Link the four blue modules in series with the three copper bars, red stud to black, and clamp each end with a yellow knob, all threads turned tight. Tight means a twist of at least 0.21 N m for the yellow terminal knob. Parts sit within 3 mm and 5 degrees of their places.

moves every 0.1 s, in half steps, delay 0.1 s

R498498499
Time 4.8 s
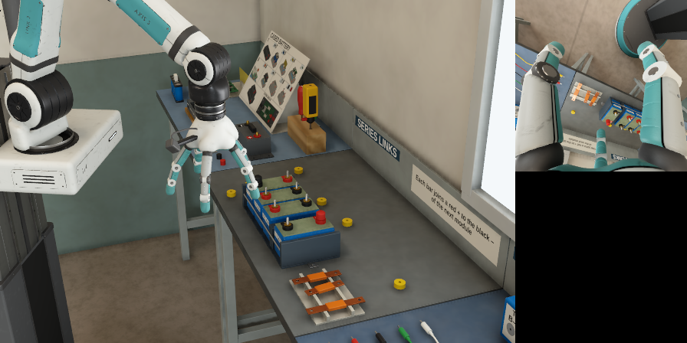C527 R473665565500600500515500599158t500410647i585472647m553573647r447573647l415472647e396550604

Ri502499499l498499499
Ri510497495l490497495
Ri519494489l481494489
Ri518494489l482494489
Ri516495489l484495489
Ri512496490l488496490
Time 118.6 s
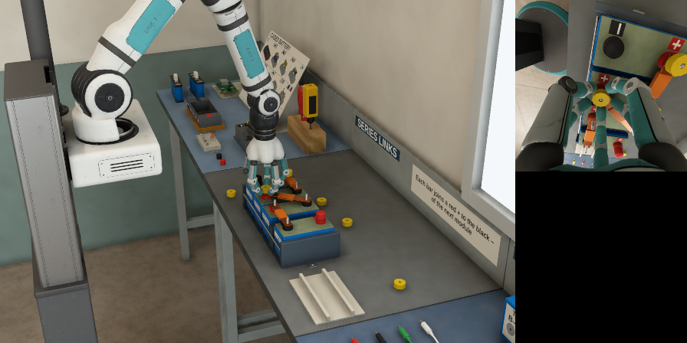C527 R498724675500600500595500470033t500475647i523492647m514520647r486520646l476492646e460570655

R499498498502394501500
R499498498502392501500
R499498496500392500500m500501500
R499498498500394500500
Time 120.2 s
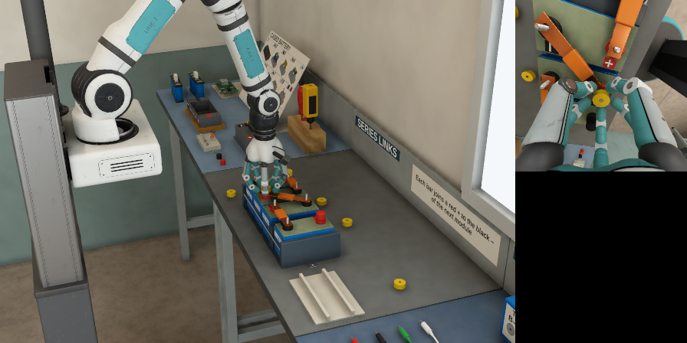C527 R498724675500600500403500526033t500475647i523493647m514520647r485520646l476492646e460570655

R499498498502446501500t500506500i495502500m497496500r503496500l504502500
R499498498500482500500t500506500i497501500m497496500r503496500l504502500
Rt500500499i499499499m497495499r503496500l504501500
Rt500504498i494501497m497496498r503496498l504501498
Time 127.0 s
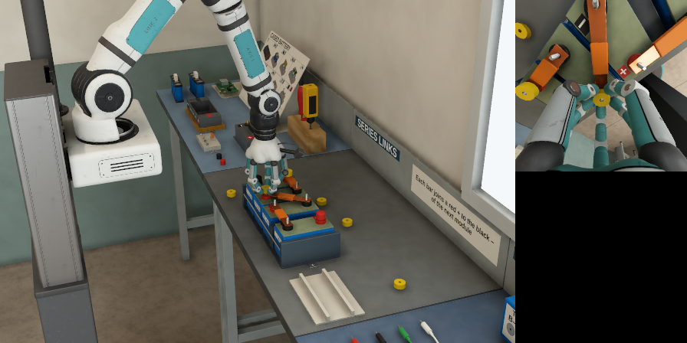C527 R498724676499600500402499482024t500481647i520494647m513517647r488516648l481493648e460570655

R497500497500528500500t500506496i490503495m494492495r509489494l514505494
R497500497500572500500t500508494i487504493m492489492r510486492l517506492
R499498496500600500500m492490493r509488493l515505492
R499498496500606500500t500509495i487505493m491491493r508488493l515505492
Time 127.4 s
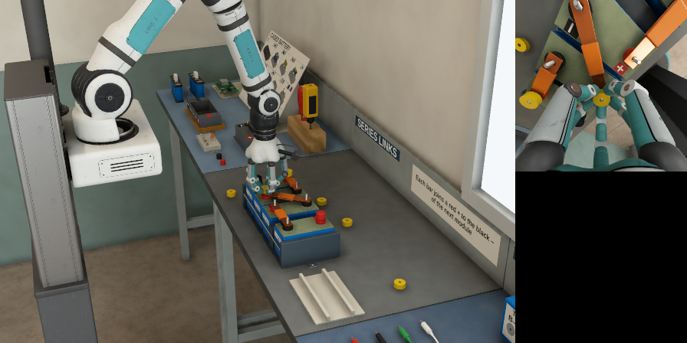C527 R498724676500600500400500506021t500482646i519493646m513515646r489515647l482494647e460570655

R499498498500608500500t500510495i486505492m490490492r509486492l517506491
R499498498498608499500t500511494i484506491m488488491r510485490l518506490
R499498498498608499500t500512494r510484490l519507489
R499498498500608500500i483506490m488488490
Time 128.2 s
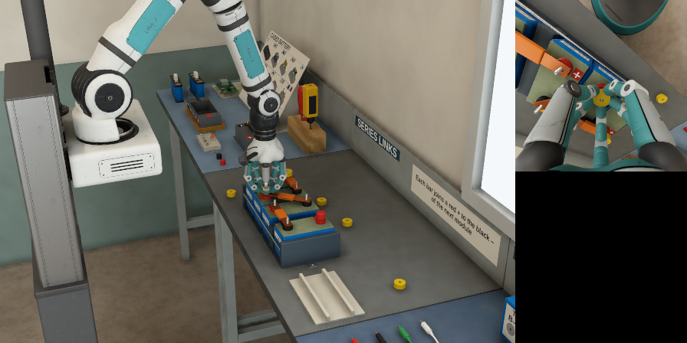C527 R498725675500600500509500600021t500482646i518494646m512515646r489515647l483494647e460570655

R499496498500608500500
R499498498500608500500
R501496498500608500500m487488490
R501496498500608500500
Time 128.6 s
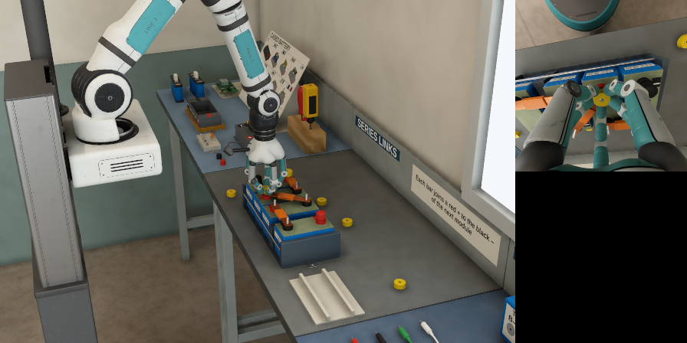C527 R498725675500600500578500563021t500482646i518494646m513515646r489515647l483494647e460570655

R501496498500608500500
R501496498500608500500
R501496498501608498500
R501496498501608498500m486489491r509484490
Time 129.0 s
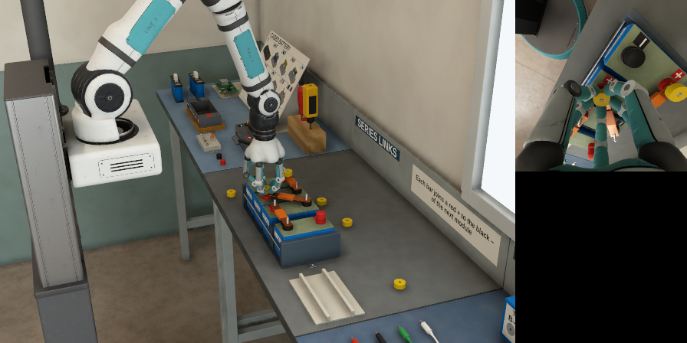C527 R498725675499600499599501488021t500482646i518494646m512515646r489515646l483494647e460570655

R501496498500608500500
R501496498500608500500
R501496496501608498500
R501496496501608498500
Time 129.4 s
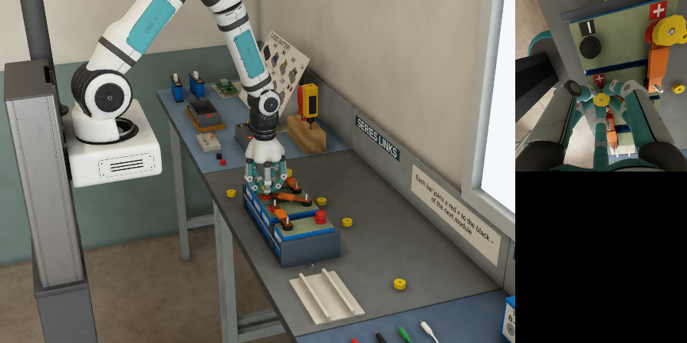C527 R498725676499600499560500420021t500482646i518494646m512515646r489515647l483493647e460570655

R501496496501608498500
R501496496500608500500
R501496496500608500500r508483490l519505489
R501496496500608500500m483491490r507482490l519503489
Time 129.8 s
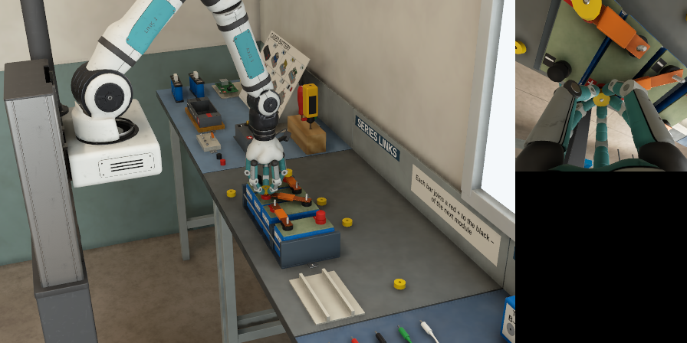C527 R498725676499600500485500401021t500482646i518492646m514514646r491516646l483495647e460570655

R501496496501582498500i485510490r505481490l519501489
R502496494501540498500
Rt501513493i486512491m480493490r503480490l519498490
Rt501513493i488513492m480493490r502479490l520497490
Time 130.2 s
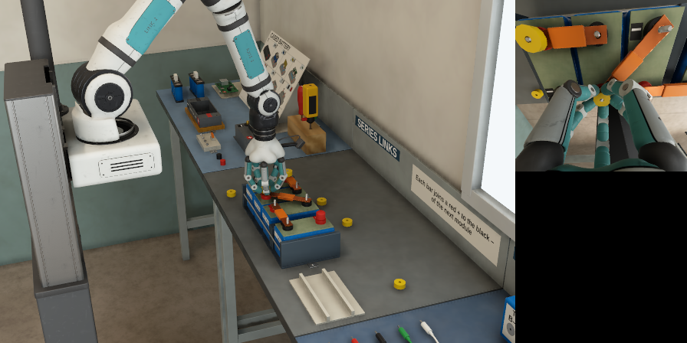C527 R498725676500600500435500424022t500482646i516491645m515513646r493517646l483497646e460570655

R499496496t501512493i488511492m481492491r504480490l520498490
Rt500506497i494505497m493495496r502491496l510499496
R499494496t500499500i500500499m501500500r501500500l500501500
R496486499500496500500i501500500r500501500l500500499
R492472506500484500500m500502500r499500500l500499500
R480464528500466500500t500500499i501500499r499500499l500499499
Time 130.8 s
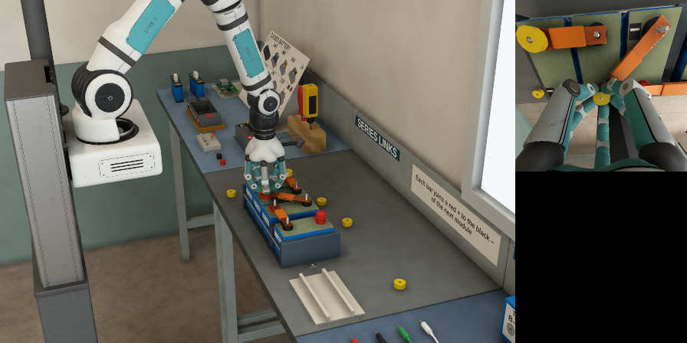C527 R498723676499600500437500423026t500480647i518490646m517514646r492519647l481497647e459569654

R465468553500444500500t500498500i502500500m500502500r498501500l497499500
R454476570500422500500t500494500i507500501m501506500r494504500l494496500
R450484577500406500500t500494500i507501501m501507500r494504500l494496500
R447492581500398500500m500505501r494503500l495496500
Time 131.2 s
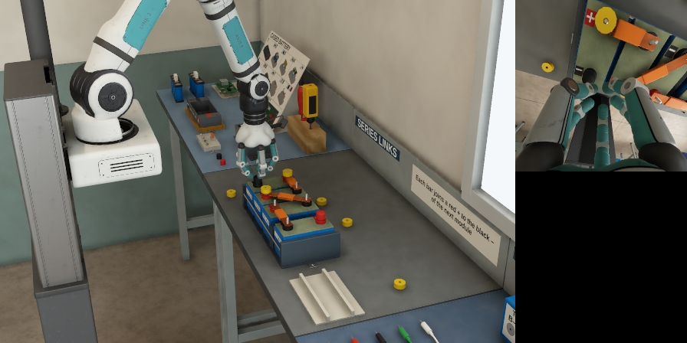C527 R490717688500600500479500402030t500477646i521490646m516517646r489520647l478495647e452565658

R447500581502396501500t500498500r497501500
R448512577502396501500i501501500r498500500
R450524576502394501500m499500500
R454542568501394502500
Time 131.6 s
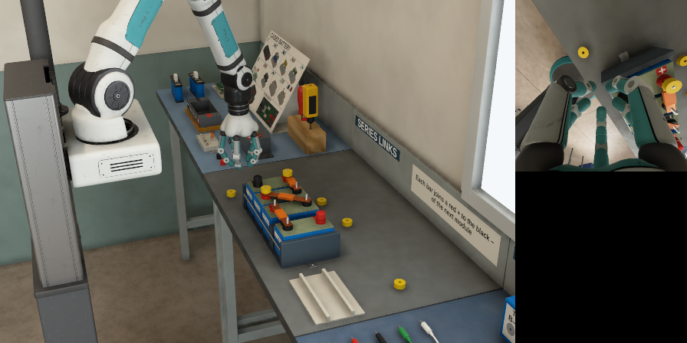C527 R479719706500600500554499416037t500474646i525491646m516521647r485521647l475492647e445566667

R461560558501394502500
R473572538502396501500
R483574522502396501500
R491560510502404501500
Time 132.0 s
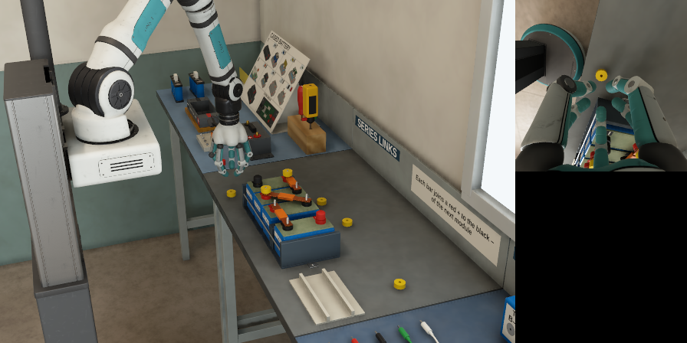C527 R472732717500600499598500479037t500474646i525492646m516521647r485521647l474492647e446576680

R495540503502418501500
R499522498502440501500
R499512496502462501500
R499504498500480500500
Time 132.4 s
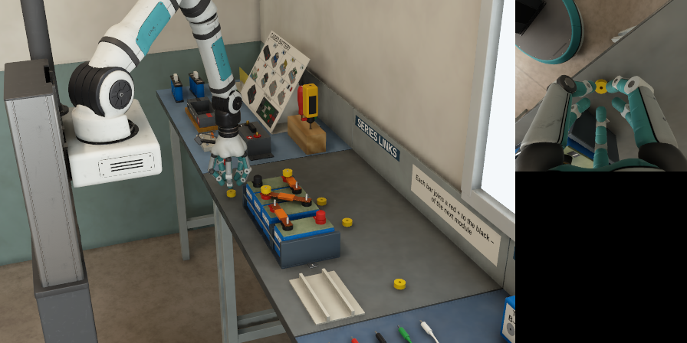C527 R471741719499600500595501532037t500474646i525492646m516521647r485521647l474492647e448584686

R499500498
hold
hold
R499512498502500499500
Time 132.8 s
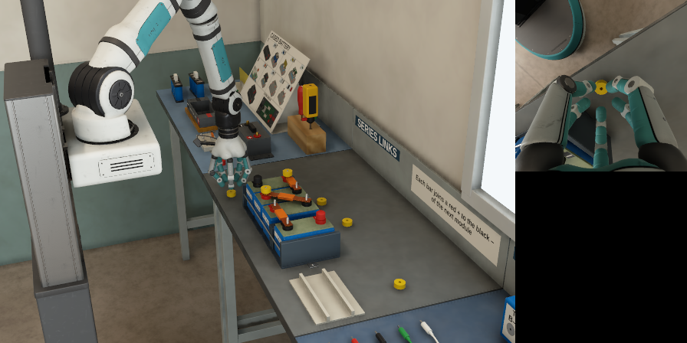C527 R471741719499600500593501538037t500474646i525492646m516521647r485521647l474492647e449584686

R497528497
R496536499501500498500
R498534499t500501500i499500500m498498500r501499500l502500500
R500524500t500505500i496501500m496496500r503496500l505501500
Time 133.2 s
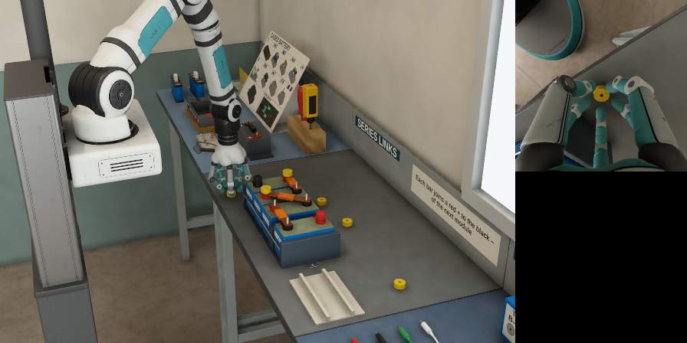C527 R471747719500600500593500538037t500474646i525492646m516521647r485521647l474492647e450588688

R499512498
R499502498t500505500i496502500m497495500r503496500l505502500
R499500498t500505500i496502500m497495500r503496500l505502500
Rt500505500i496502500m497495500r503496500l505502500
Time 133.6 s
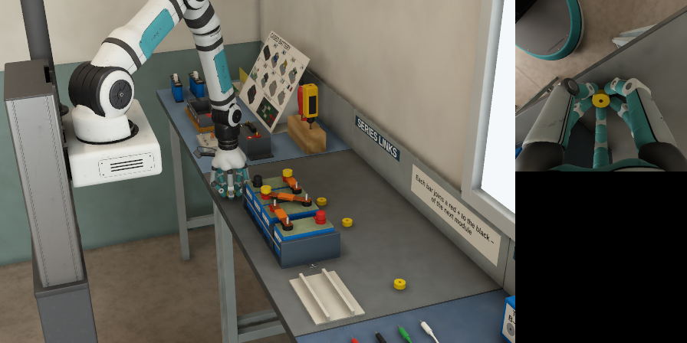C527 R471750719501600500593499538026t500479646i521493646m512517647r487518647l479493647e451591690

Rt500503500i496501500m499499499r503496500l505502500
Rt500503498i496501498m496495497r503496497l505501497
Rt500508495i490503494m492490493r507490493l512503493
R499498498500498500500t500512493i484505490m488484489r511485489l518505489
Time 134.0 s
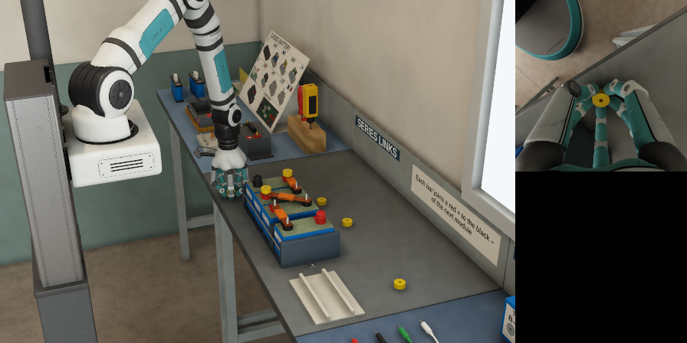C527 R471750719501600500593499538023t500481647i519494647m512515647r489516647l481494647e451591690

R499478496500490500500t500513493i483506490m488484489l518506489
R500454494500480500500
R503426488500462500500i484505491
R509406482500444500500l517505490
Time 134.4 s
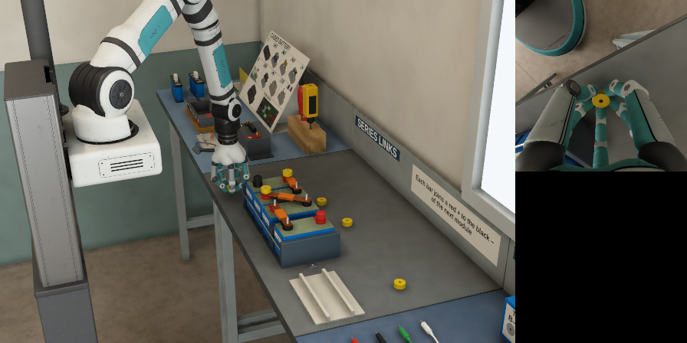C527 R471744718500600500588500548021t500482646i518494646m511514647r489515646l482495646e450588688

R515402467500428500500
R521408452500416500500
R529424440500414500500
R535440433498416499500
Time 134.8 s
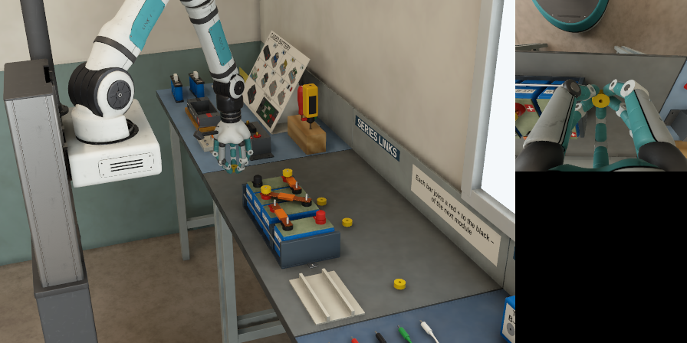C527 R475724710501600501549499587021t500482646i518494646m511514647r489515646l482495646e446572676

R539458426498418499500
R540470422498418499500
R541482418498420499500
R541490418498420499500
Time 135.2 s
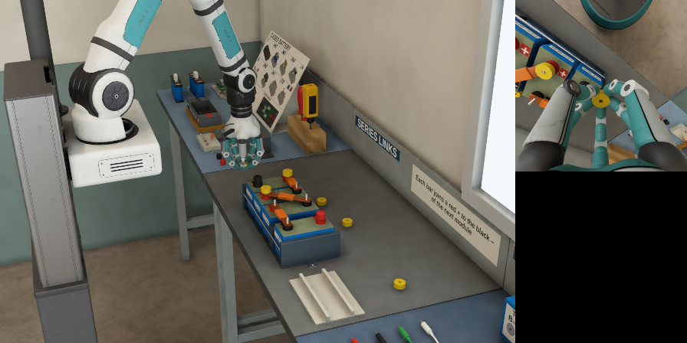C527 R484716695500600501491499600021t500482646i518494646m511514647r489515646l482495646e446564663

R542496416500420500500r511487490l518504490
R542498416501420498500
R542502416499420498500
R541504418498420499500
